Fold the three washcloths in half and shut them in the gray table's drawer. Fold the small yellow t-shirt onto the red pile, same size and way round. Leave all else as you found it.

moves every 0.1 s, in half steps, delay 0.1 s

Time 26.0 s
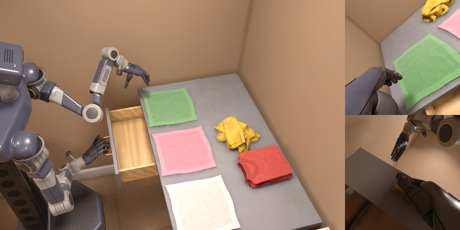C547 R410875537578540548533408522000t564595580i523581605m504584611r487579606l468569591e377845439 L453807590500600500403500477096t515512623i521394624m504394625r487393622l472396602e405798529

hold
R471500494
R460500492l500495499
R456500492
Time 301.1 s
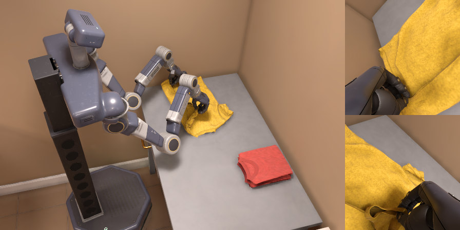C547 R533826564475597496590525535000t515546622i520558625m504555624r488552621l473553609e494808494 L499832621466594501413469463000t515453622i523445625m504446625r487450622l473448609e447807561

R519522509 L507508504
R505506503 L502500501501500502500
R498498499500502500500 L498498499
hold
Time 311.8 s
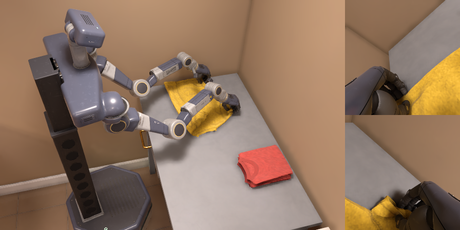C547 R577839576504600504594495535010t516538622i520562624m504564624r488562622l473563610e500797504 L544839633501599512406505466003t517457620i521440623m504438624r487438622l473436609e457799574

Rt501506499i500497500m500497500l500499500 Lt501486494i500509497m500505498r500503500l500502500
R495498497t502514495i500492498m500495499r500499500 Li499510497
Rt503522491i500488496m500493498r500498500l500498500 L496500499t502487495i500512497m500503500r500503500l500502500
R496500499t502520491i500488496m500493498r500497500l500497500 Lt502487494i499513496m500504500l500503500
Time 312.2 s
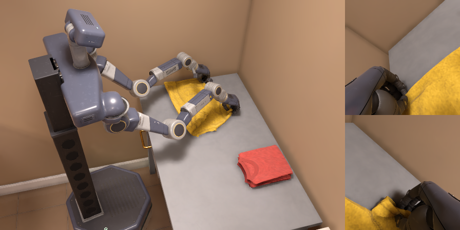C547 R576839576504600504594495535003t516542621i520559624m504561624r488560622l473562610e500798504 L544839633501599512406505466000t516452619i521440624m504443622r487441622l473439609e457799574

Rt502519491 L496500499t502486493r500502500
Rt502520491i499487496m501493498r500498500l500498500 Lt502485493i499515495m500505499r500503500l500503500
Rt502520490i499486495r500498500l500498500
Rt502521490m501492498r500498500 Lt502484492l500502500
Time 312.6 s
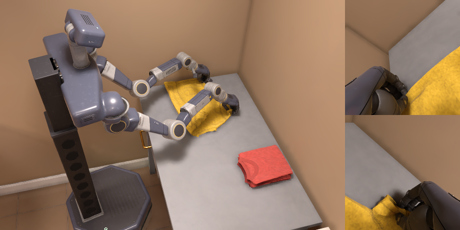C547 R576839576504600504594495535002t516543622i521560625m504559624r488557622l472559610e500798504 L544839633501599512406505466000t516452620i521440625m504445623r487444622l473442609e457799574

Ri500485494m500492497r500498500l500498500 L496502499t502483492i499516494m501505498r500502500l500502500
R498500499r500498500 Ll500502500
Rt502522489l500498500 L496502499
Ri499484494 Li500517494m500506498r500501500l500501500
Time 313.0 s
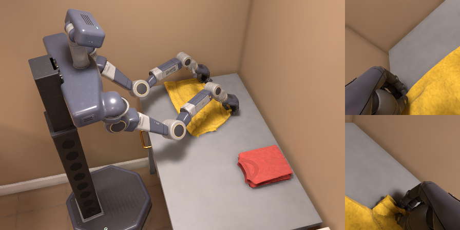C547 R576839576504600504594495535001t517543622i521560625m504559625r487555622l472557610e500798504 L544839632502599512406505466000t516452620i520440625m504445624r487446622l473444609e456799573

Rm501492497r500499500
Lt502483491
Lt502482491i499518494r500501500l500501500
Rt502523489r500499500 Lm501506498
R496496499 L496500499i499518493
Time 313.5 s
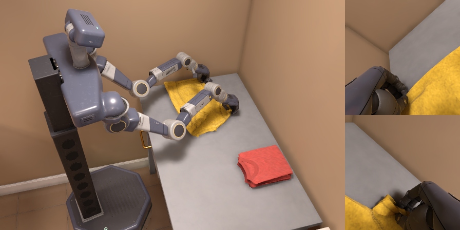C547 R576839576504600504594495535001t517543622i521559625m505558625r487555622l472556610e500798504 L544839633502599512406506466000t516452621i520440626m504446624r487447622l473445609e456799573

R493486498m500491496 L494494500t502481490i500519493m501506497r500502500l500502500
R493474498e509492493 L493486498
R491464496i499483494l500499500 L491478496m501507497
R488462493r500499500 L491474496e504490493
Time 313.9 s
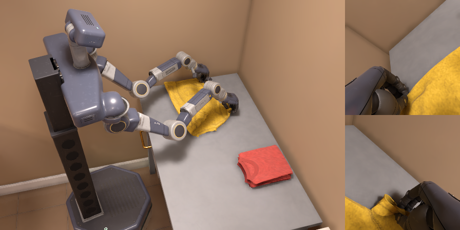C547 R575834576504600504594495535001t517543622i522560625m504558625r487554622l472556610e501797502 L543836632501599511406505466000t516451620i522441626m504446624r487449622l473447609e456799572

R481460493499500498500 L488474495501500498500
R477460492501500496500t502524488 L484476494t501488495i498514494m500505498
R475460491501500496500 L482478495501500498500t500496499i498510496m500503499
R475460491501500496500r500499499 L484478494501500496500t500497499
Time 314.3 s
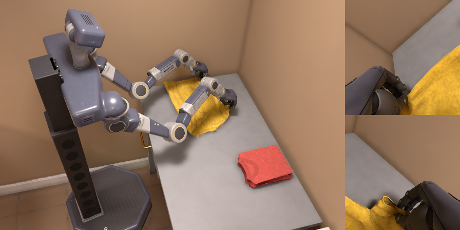C547 R571826574506600504594493535001t517543622i522559625m504558625r487553622l472555610e500799500 L540831631503599512406507466000t516450620i522441626m504446625r487449622l473447609e456800569

R482474495 L488486495r500501500l500501500
Li499510497
hold
hold
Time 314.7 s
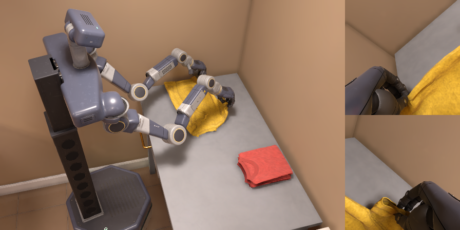C547 R569823573508600504593491535001t517543622i522559625m504558625r487553621l472555610e500799499 L539830631504599512406508466000t516451621i522441626m504447625r487450622l473448609e455800568

hold
R498496499
L498496499
R498496499
R498496499
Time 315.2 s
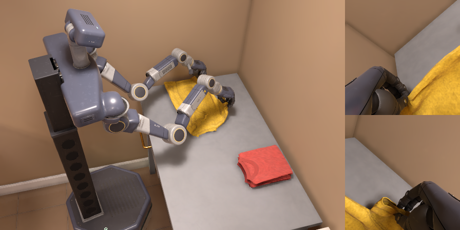C547 R569822573508600504593491535001t517543622i522559625m504558625r487553621l472555610e500799499 L539829631504599512406508466000t516451621i522442626m504447625r487450622l473448609e455800568

hold
hold
hold
hold
R481492493501500498500 L489494497501500498500
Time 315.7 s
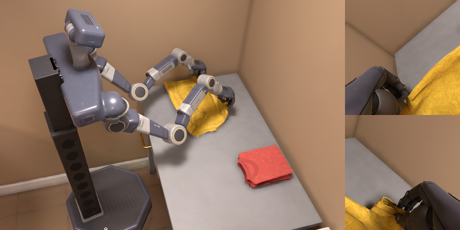C547 R569822573508600504593491535001t517543622i522559625m504558625r487553621l472555610e500799499 L539829631504599512406508466000t516451621i522442626m504447625r487450622l473448609e455800568

R465484487 L479488493503502495500
R458480485501500496500 L474486489503502495500
R458480485503500495500 L475486491501500496500
R458486485 L477490492501500496500
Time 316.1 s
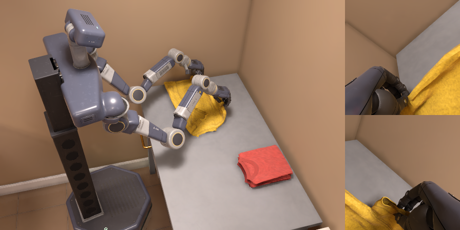C547 R561818570511599506593488534001t517543622i522559625m504558625r487553621l472555610e497804495 L534827629508599514406512467000t516451621i522442626m504447625r487450622l473448609e452803565

R461490486501500496500 L477492492501500496500
R461494486500500494500 L476496490501500496500
R461498486502500493500 L475500492502500493500
R461504486502500493500e481522478 L475504492502502493500e477518486
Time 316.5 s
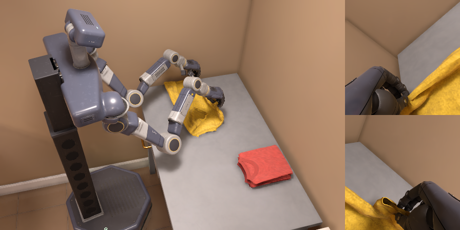C547 R553817567515599507592483534001t517543622i522559626m504558625r487553621l472555610e493809491 L530826627512598515407516467000t516451621i522442626m504447625r487450622l473448609e447808563

R461508486502500493500 L475504492502502493500
R461512488503500495500 L477506492502500493500
R463514487502500493500 L475510492502500493500
R465520487502500493500 L475512492504502493500
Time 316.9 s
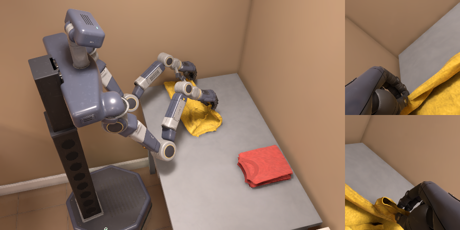C547 R545820564520597509591478534001t517543622i522559626m504558625r487553621l472555610e487815487 L525828625517597517408522468000t516451621i522442626m504447625r487450622l473448609e441812560

R465526485502500493500 L475516492504502491500
R463530487502500491500 L475520491503500489500
R466530489504500491500 L477520492504500491500
R479518493 L484512496502500493500
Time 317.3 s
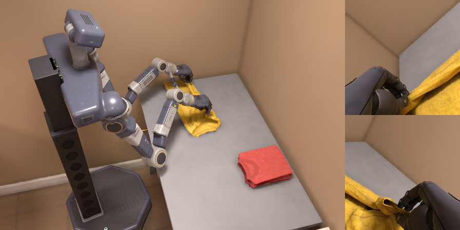C547 R538826562526596512590471533001t517543622i522559626m504558625r487553621l472555610e476822482 L520832624524595520409529470000t516451621i522442626m504447625r487450622l473448609e431819559

R493506496
hold
hold
hold
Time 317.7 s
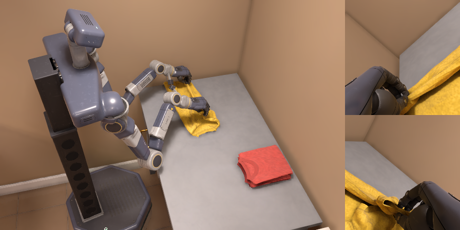C547 R538827561527596512590471533001t517543622i522559626m504558625r487553621l472555610e474823482 L520832624525595520410531469000t516451621i522442626m504447625r487450622l473448609e429820560

hold
hold
R498500501
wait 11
R491502496499500498500 L498500499
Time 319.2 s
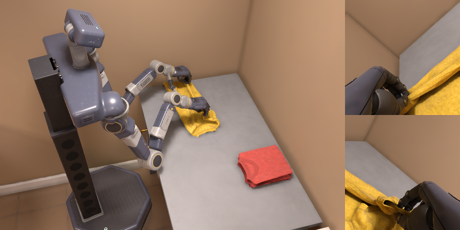C547 R537827561527596512590471533001t517543622i522559626m504558625r487553621l472555610e474823482 L520832624525595520410531469000t516451621i522442626m504447625r487450622l473448609e429820560

R483506490 L498504499501500498500
R480506489501500498500 L498504501
R481506491501500498500 L496504501501502498500
R483508492501500498500 L496506499
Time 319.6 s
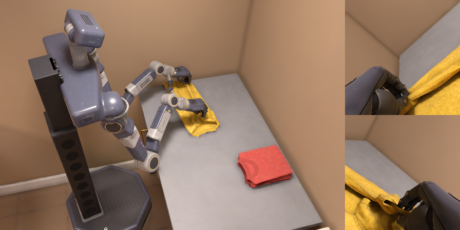C547 R534829559528595512589469533001t517543622i522559626m504558625r487553621l472555610e469825480 L520833624527594520410532470000t516451621i522442626m504447625r487450622l473448609e428821560

R485512492501500496500 L498506499501500498500
R485512492501500496500 L498504499
R486510494501500496500 L496504501501500498500
R493506496501500498500
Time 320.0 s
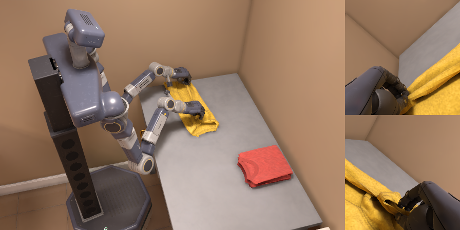C547 R531831558531594513588467533001t517543622i522559626m504558625r487553621l472555610e462828479 L520835624528594521411534471000t516451621i522442626m504447625r487450622l473448609e426822560

R498502499
hold
hold
hold
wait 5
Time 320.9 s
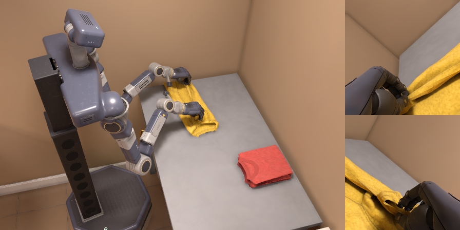C547 R531832558531594514588466533001t517543622i522559626m504558625r487553621l472555610e461828479 L520835624528593521411534471000t516451621i522442626m504447625r487450622l473448609e426822560

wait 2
R496498499t502523489 L498498499t500496499
Rt500513495i498489496m500495498r500503500l500503500 Lt499502500i499506497m500499499r500497500l499497500
R496498499t499496500i498499498m500502499r500509500l501506500 L496498499t499512503i499499499m500493500r500493500l499490501
R496496499t498490502i499502500m500503500l500505499 L496498499t498513503m500494500r500490500l500491500
R493496498t498481502i500509500m500510500r500513500l499512500 L496498499t499521503i500489501m500487501r500486500l500489500
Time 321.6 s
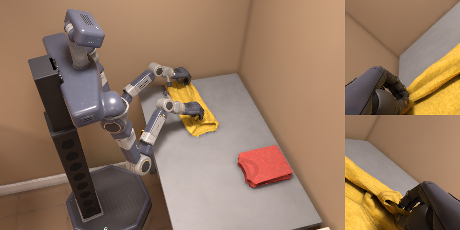C547 R531831558531594513588466533006t516540623i521560625m504560625r487560621l473559609e460828479 L519835624528593521411534471003t515460623i521442625m504442625r487444622l472441610e426822560

Rt498480502i500511501m500510501l500510500 L496496499t499514501
Rt499489501i500507500m500507500l500509500 Lr500492500l500492500
Rt500498500i500502500m500502500 L498498499t500503500
Rl500502500
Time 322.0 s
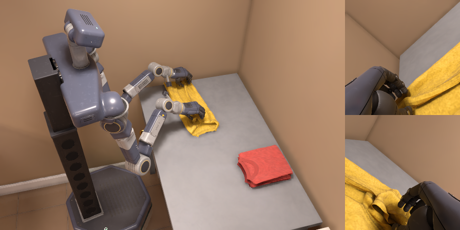C547 R530831558531594514588466533031t514523625i521569626m504569625r487569621l472570609e460828479 L519834624528593521411534471026t515474624i521433626m504432625r487433622l473432609e425822560

Ri500499500
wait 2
R489480497t500499500i500501500m500501500r500502500l500501500 L491482496t500502500i500498500m500498500r500498500l500497500
R479462493t500497500i500503500m500503500r500503500l500503500e521494500 L481466493499500502500t500503500i500496500m500497500r500497500l500496500
R478454489499500502500 L475458491m500497500r500496500l500496500
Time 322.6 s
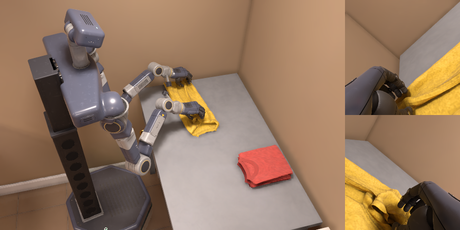C547 R529828557531594514588466533030t515525624i521569626m504569625r487570621l472571609e461828479 L518832623528594521411534471028t515475624i521432626m504431626r487431622l473429609e426822560

R484456488 L473458491499500502500t500502500m500498500e511492489
R490454488495492505500 L470458490498500507500
R494454487494484510500 L468456490494500510500t500501500
R498454486493480510500 L466456489494500510500
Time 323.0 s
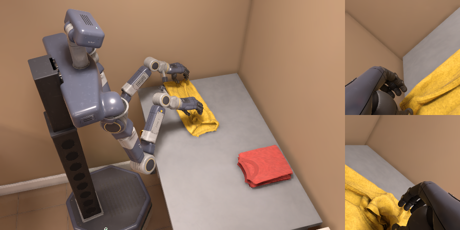C547 R526819555527595512588470537035t515522624i521571626m504572625r487572621l472574609e470825479 L512823621525595520409530470033t515477624i521429626m504429626r487428622l473426609e429820558

R501454483493478510500 L461456488495502512500
R501452483493478510500 L459456489495502512500
R502452485493480510500 L461456488495502512500
R504454486493480510500 L464458489493500512500
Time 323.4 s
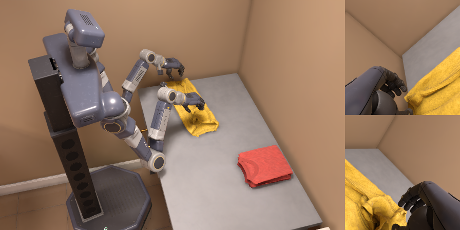C547 R526809551518598511583479552035t515522624i521571626m504572625r487572621l472574609e482819479 L503813618517597516407521470033t515477624i521429626m504429626r487428622l473426609e435816557

R504458486493478510500 L466462491493500512500
R507462488494478510500 L469466492495502512500
R509464489494478508500 L471470494496502509500e531474500
R510468491493478506500 L475472492496502507500
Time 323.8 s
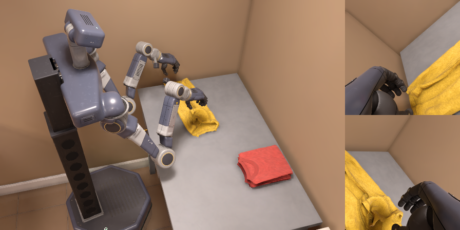C547 R528799548508599507573489568035t515522624i521571626m504572625r487572621l472574609e492811479 L495805616508599511405511470033t515478624i521429626m504429626r487428622l473426609e442811557

R512470492493478506500 L478476494496502509500
R513470494493478506500 L476476496496502509500
R513470494493478506500e532460495 L478476496496502507500
R512470492493478506500 L478476496496502507500
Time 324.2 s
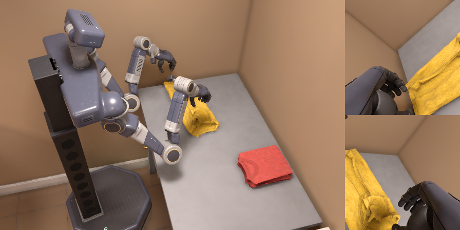C547 R530794546503600503562495578035t515522624i521571626m504572625r487572621l472574609e499803479 L491800615503600509404505471033t515478624i521429626m504429626r487428622l473426609e447806558

R512472492493478504500 L478478496496500509500e527472499
R505484496497486503500 L485486498497500505500e519478493
R499494498
hold
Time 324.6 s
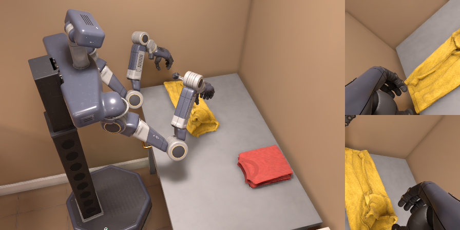C547 R533789545500600500552500586035t515522624i521571626m504572625r487572621l472574609e503798479 L488797614498600507404500472033t515478624i521429626m504429626r487428622l473426609e451802558

hold
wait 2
L498500501
R499500502
L498500501
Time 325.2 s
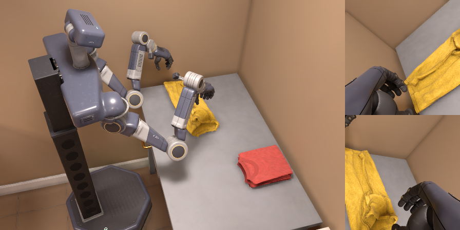C547 R533789545500600500552500585035t515522624i521571626m504572625r487572621l472574609e502798479 L488797614498600507404500472033t515478624i521429626m504429626r487428622l473426609e451802558

hold
L498500501
hold
R499510498500506500500r500501500
R503532497500516500500
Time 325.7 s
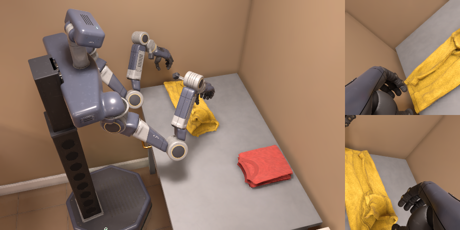C547 R533790545500600500553500585035t515522624i521571626m504572625r487572621l472574609e502799479 L488797614498600507404500472033t515478624i521429626m504429626r487428622l473426609e451802558

R505548495500524500500t500499500i500501500m500501500l500501500
R507552494500528500500
R507550496499528498500i500501500r500501500l500502500
R507552496499526498500i500501500
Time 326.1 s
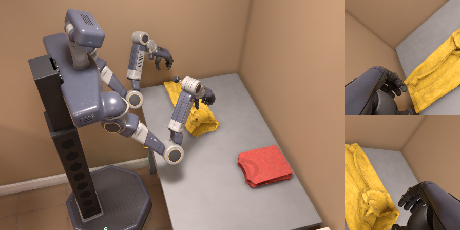C547 R535800544499600500567500574036t515521624i521572626m504573625r487573621l472574609e495807477 L488797614498600507404500472033t515478624i521429626m504429626r487428622l473426609e451802558

R507552496500526500500t500499500i500501500m500501500
R507552494500526500500
R507552494500526500500i500501500r500501500
R509550493500526500500
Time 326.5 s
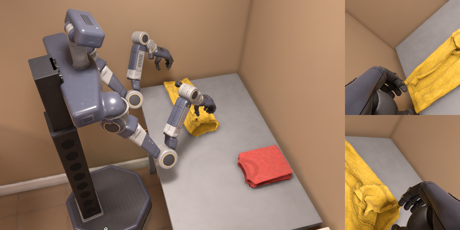C547 R537812543500600500581500559038t514521624i521573626m504573625r487573621l472576609e488814477 L488797614498600507404500472033t515478624i521429626m504429626r487428622l473426609e451802558

R507550496498526499500t501499500i500501500m500501500r500501500l500501500
R507550496499528498500e475518499
R507550496500522500500
R507548496500514500500t500499500
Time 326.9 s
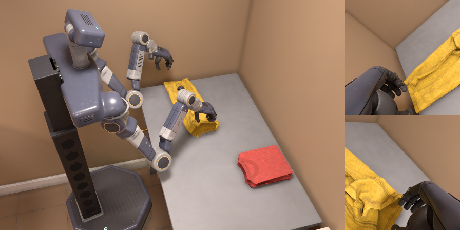C547 R539823542500600500591500542039t515520624i521574626m504574625r487574621l472576609e482818477 L488797614498600507404500472033t515478624i521429626m504429626r487428622l473426609e451802558

R506546498500508500500
R504542499500506500500
R502536499500506500500
R500528500
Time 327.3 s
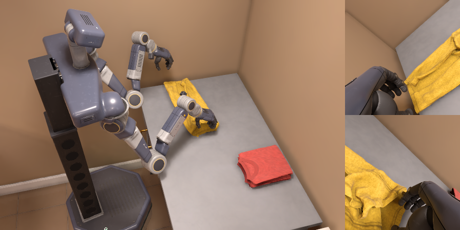C547 R541833541499600500593501536040t515519624i521574626m504574625r487575621l472576609e476822477 L488797614498600507404500472033t515478624i521429626m504429626r487428622l473426609e451802558

R498524501
R499520498
R498512499
R498504501
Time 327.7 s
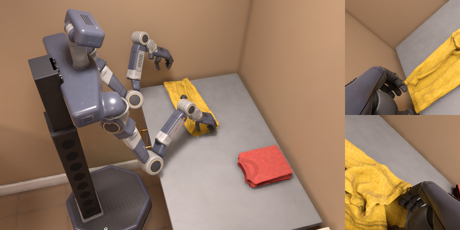C547 R541838541499600500594501535040t515519624i521574626m504574625r487575621l472576609e474823477 L488797614498600507404500472033t515478624i521429626m504429626r487428622l473426609e451802558

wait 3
R498504501
R498506501
hold
Rt500501500i500501500
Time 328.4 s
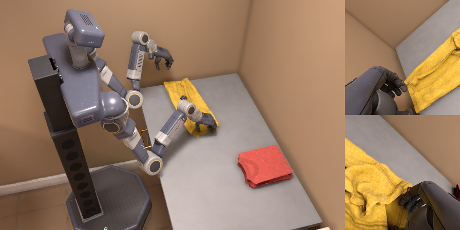C547 R541839541500600500594500535040t515519624i521574625m504574625r487575621l472576609e474823477 L488797614498600507404500472033t515478624i521429626m504429626r487428622l473426609e451802558

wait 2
R498504499
R498502499m501501501
hold
Rt500501500
hold
Rm500502500
hold
R499502490
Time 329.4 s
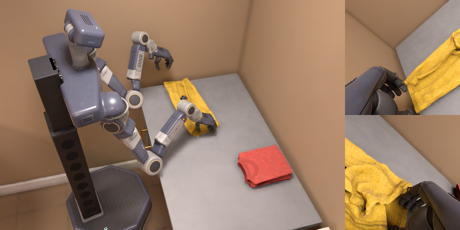C547 R541839541500600500594500535040t515519624i521574625m505574625r487575621l472576609e474823477 L488797614498600507404500472033t515478624i521429626m504429626r487428622l473426609e451802558

R503502481
R504502476m499501501
R503502474t499500500
R503502474m499500501
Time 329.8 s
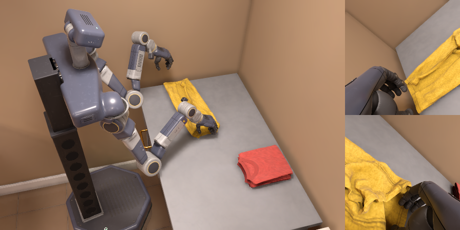C547 R542839537500600500594500535040t516520624i521575625m504575625r487575621l472576609e472824475 L488797614498600507404500472033t515478624i521429626m504429626r487428622l473426609e451802558

R503502474
R505502474t499500500
R505504474
R503504474t500499500
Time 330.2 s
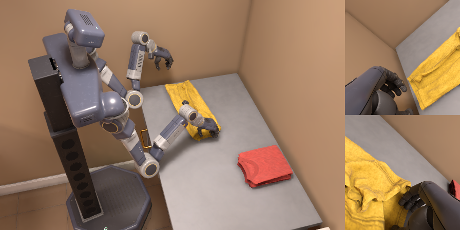C547 R543839532500600500594500535040t515520624i521575625m504574625r487575621l472576609e470824474 L488797614498600507404500472033t515478624i521429626m504429626r487428622l473426609e451802558

R503502474m500501500
R503502474
R505502474e495500489
R505502474e497500488
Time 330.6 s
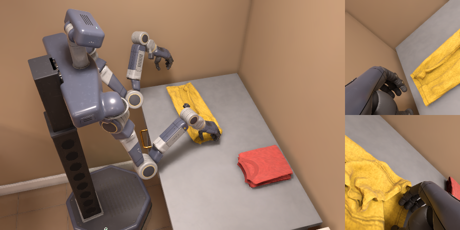C547 R544839527500600500594500535041t515519624i521575625m504574625r487575621l472576609e468825472 L488797614498600507404500472033t515478624i521429626m504429626r487428622l473426609e451802558

R503502474e495500491
R503502474i500499500
R504502476
R505502474
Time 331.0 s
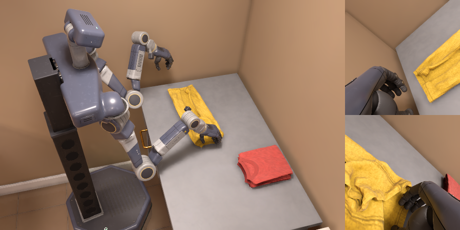C547 R545839521500600500594500535040t515519624i521574625m504575625r487575621l472576609e467825471 L488797614498600507404500472033t515478624i521429626m504429626r487428622l473426609e451802558

R504502476
R502502485m500500501
hold
R497502497
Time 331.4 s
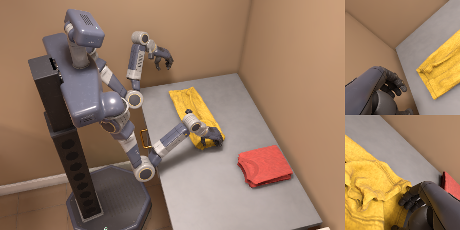C547 R546839518500600500594500535040t515519624i521574625m504574625r487575621l472576609e466825470 L488797614498600507404500472033t515478624i521429626m504429626r487428622l473426609e451802558

Ri500501500
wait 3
R498484499t500502500i500498500m500499500r500499500l500499500
R498464499t500507499i500496499m500498499r500494500l500494500
R498452501t501517496i500491498m500495498 L497500497
